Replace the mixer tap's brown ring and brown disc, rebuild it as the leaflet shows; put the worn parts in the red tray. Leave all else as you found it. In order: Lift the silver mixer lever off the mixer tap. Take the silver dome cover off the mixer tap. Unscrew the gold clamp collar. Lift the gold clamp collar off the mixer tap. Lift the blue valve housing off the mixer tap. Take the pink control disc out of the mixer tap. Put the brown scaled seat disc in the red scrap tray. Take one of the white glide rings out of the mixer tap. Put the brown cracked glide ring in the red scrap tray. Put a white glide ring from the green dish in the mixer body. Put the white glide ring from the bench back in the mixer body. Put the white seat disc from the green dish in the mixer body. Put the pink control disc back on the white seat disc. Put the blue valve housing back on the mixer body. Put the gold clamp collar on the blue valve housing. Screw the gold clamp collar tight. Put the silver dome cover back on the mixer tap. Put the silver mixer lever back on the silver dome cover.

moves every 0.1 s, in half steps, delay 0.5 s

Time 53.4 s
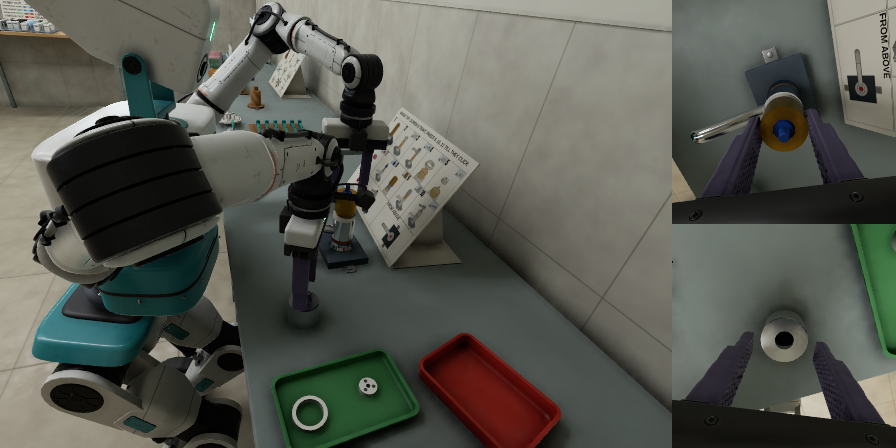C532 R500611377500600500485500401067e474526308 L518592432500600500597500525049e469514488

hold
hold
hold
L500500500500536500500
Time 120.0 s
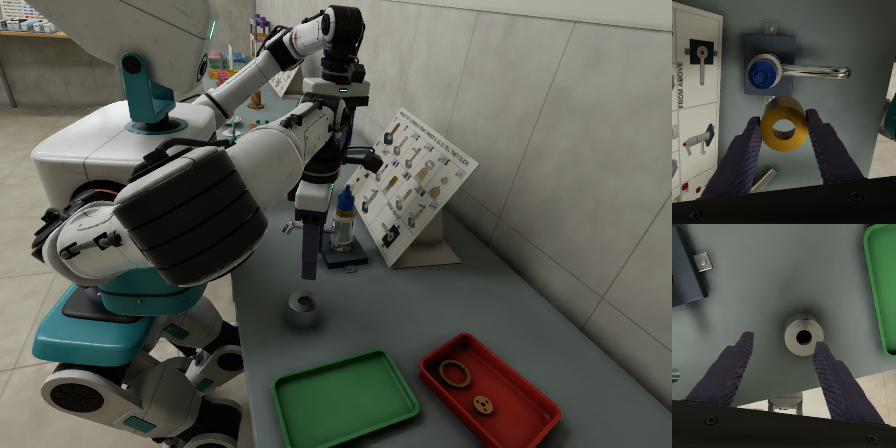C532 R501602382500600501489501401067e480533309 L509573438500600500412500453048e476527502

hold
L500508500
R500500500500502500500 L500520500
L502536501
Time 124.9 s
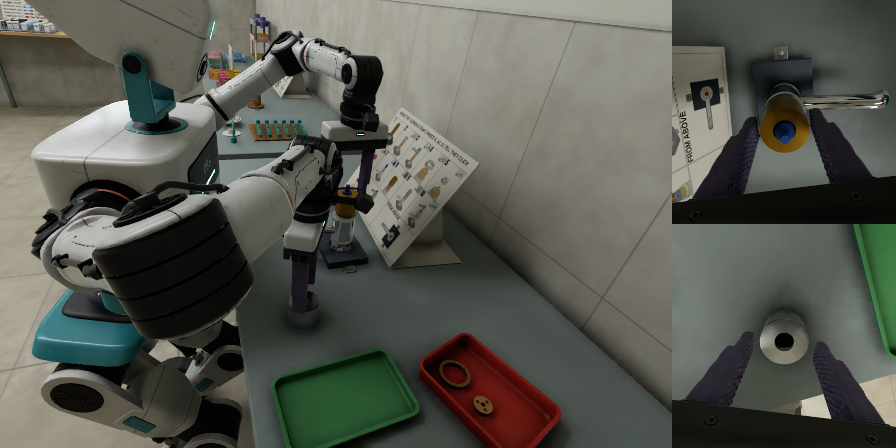C532 R499613377500600500485500401067e480538304 L518592432500600500407500462056e479527496

L500500500500384500500e484482488
L500500500500384500500e497498500
L500500500498384499500e499500502
L500500500498382499500e499500502
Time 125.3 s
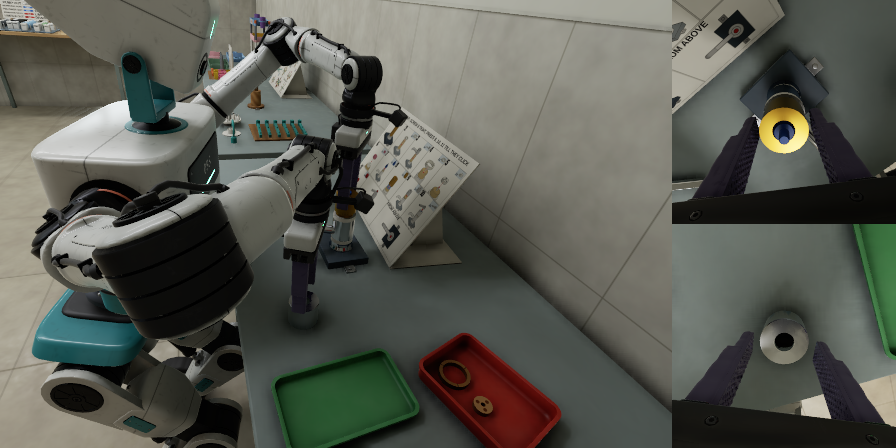C532 R500613377500600500485500401067e480538304 L518592432500600500483500402056e475521493

L500500500500382500500e502502501
L500500500500384500500
L500500500500388500500
L500500500500412500500
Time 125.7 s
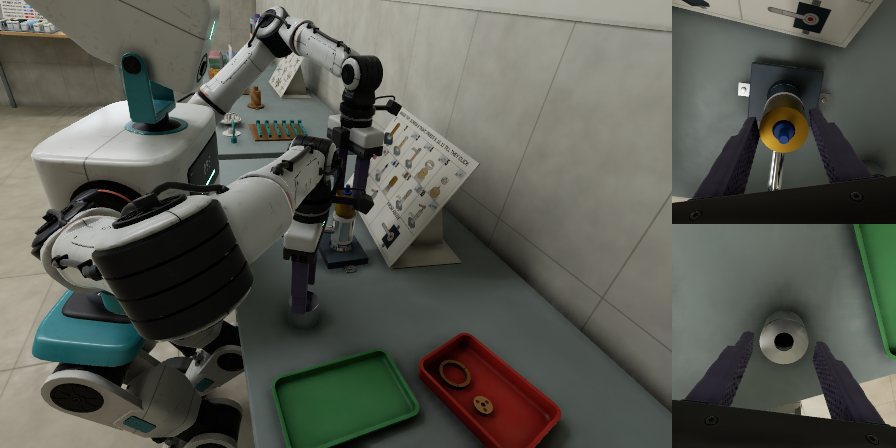C532 R499613377500600500485500401067e480538304 L518592432500600500566500425056e472517491

L500500500500440500460e485484484
L500500500500468500460
L500500500500490500460
L500500500498500499460
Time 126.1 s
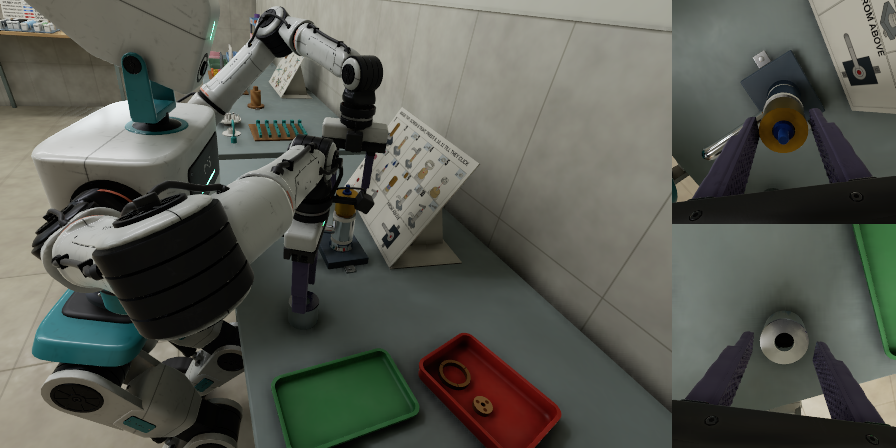C532 R500613377500600500485500401067e480538304 L518592432500600500600500504056e471516490

L500500500500502500490
L500500500500500500490
L500500500500500500490
hold
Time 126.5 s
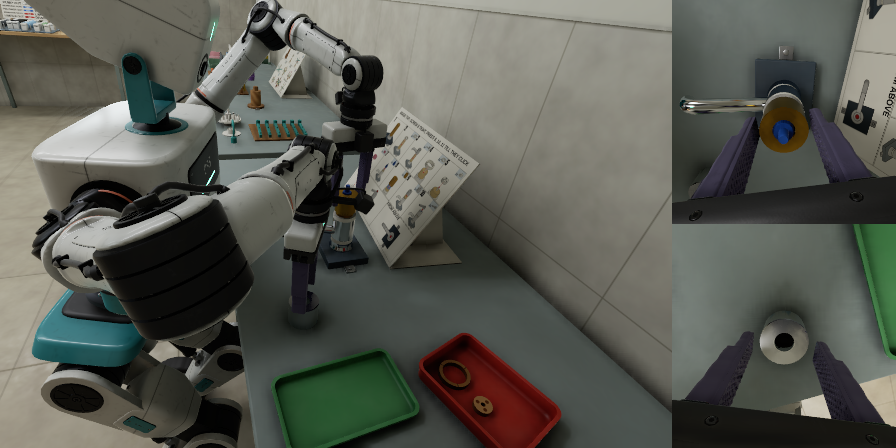C532 R499613377500600500485500401067e480538304 L518592432500600500586500551048e468513487

hold
hold
hold
L500500500500522500500
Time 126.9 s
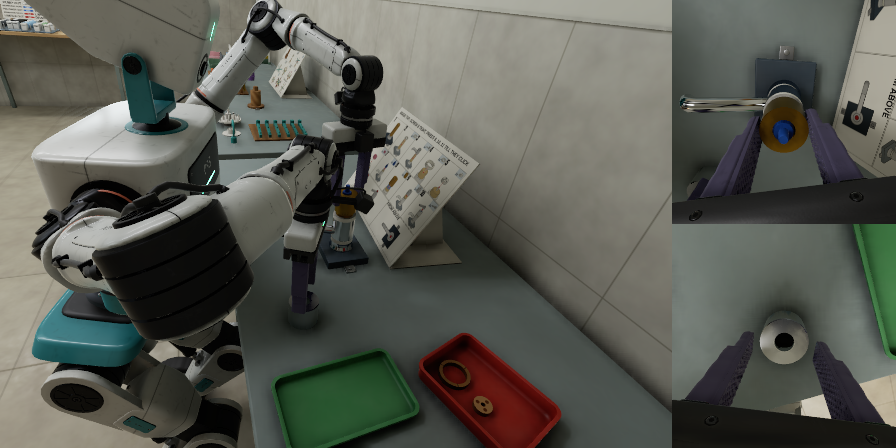C532 R499613377500600500485500401067e480538304 L518592432500600500586500552048e468513487

L500500500500548500500
L500500500500580500500e517518517
L500500500500604500500
L500500500500614500500e524528522
L500500500500616500500
L500500500500616500500e521530518
L500500500500616500500
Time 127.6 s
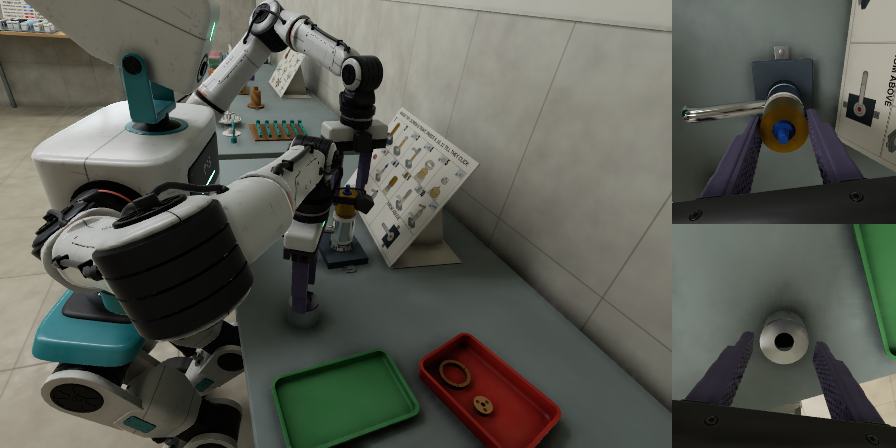C532 R499613377500600500485500401067e480538304 L518592432500600500593500536048e469514488

L500500500500618500500e519528514
L500500500500618500500
L500500500500616500500e517528510
L500500500500616500500
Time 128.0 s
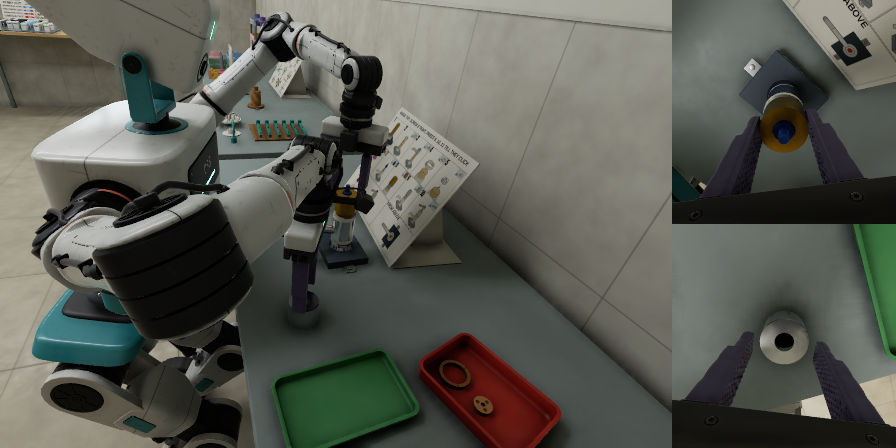C532 R499613377500600500485500401067e480538304 L518592432500600500589500454048e474520493

L500500500500616500500e515526506
L500500500502616501500
L500500500502618501500e515524503
L500500500500618500500
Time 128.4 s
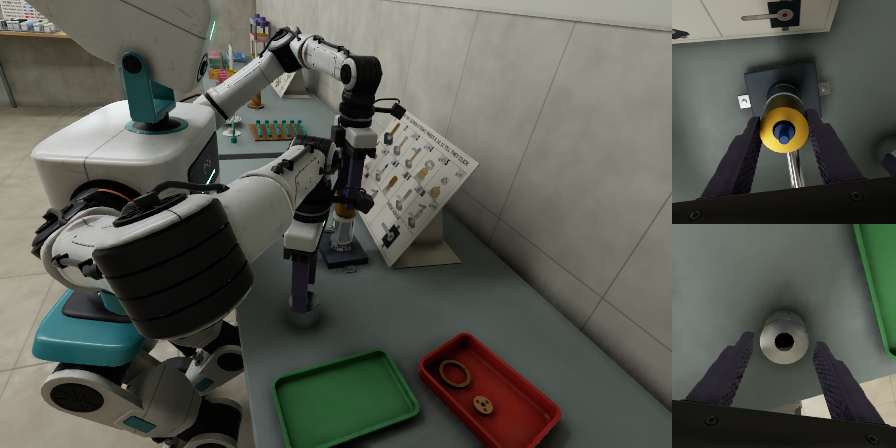C532 R500613377500600500485500401067e480538304 L518592432501600500520500402048e479527496

L500500500500616500500e512524504
L500500500500616500500
L500500500500616500500e510522503
L500500500500618500500
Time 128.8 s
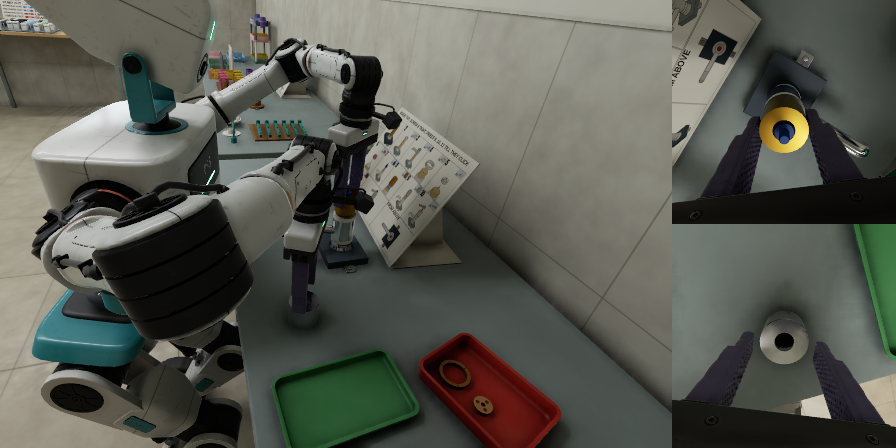C532 R499613377500600500485500401067e480538304 L518592432500600500436500423048e482533498

L500500500500618500500e510520500
L502500501500616500500
L502500501500616500500e507514498
L502500501500616500500e498498499
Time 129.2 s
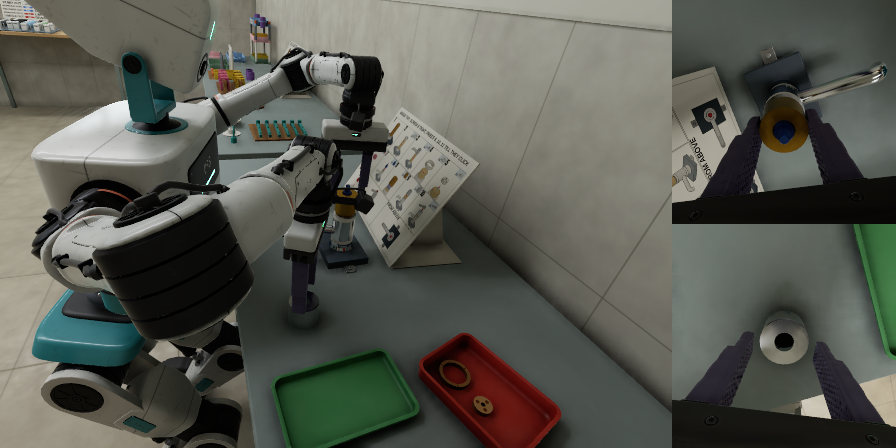C532 R499613377500600500485500401067e480538304 L518592432500600500400500501048e485539498

L502500501500618500500
L502500501500612500500e500500500
L502500501500588500500e494486501
L502500501500560500510
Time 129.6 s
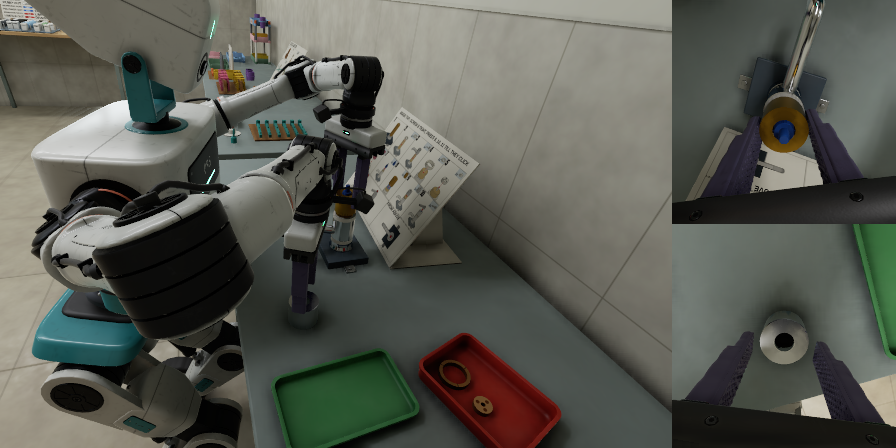C532 R499613377500600500485500401067e480538304 L518592432500600500439500579048e488543498

L502500501500532500509
hold
hold
L500500500
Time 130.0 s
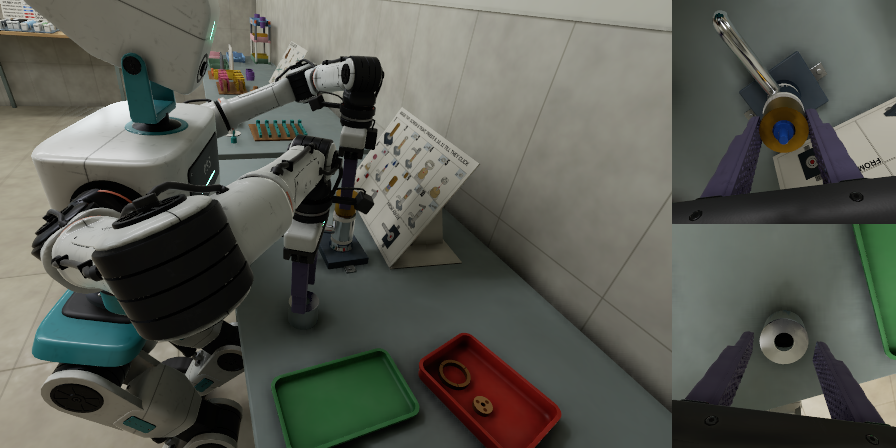C532 R499613377500600500485500401067e480538304 L518593432500600500522500598048e488544498

hold
L498500499500496500500
L500500500500478500500
L500500500500454500500
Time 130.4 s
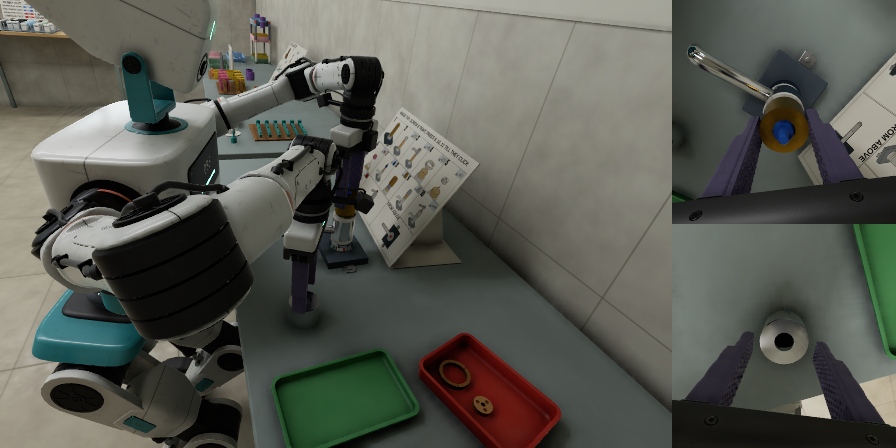C532 R499613377500600500485500401067e480538304 L518593432500600500549500587054e488544498

L500500500500422500500e492482501
L500500500500396500500
L500500500500386500500e487476501
L500500500500384500500
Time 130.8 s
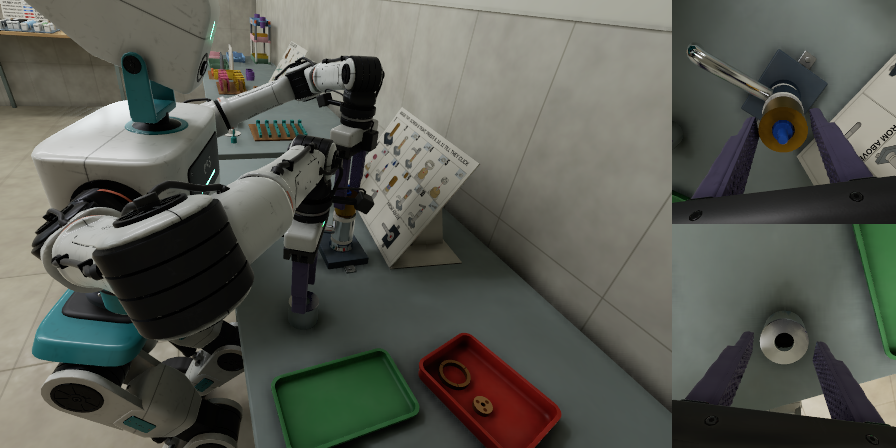C532 R499613377500600500485500401067e480538304 L518592432500600500548500588057e488543498

L500498500500384500500e487474498
L500500500500384500500
L498500499500384500500e485474497
L500500500500382500500
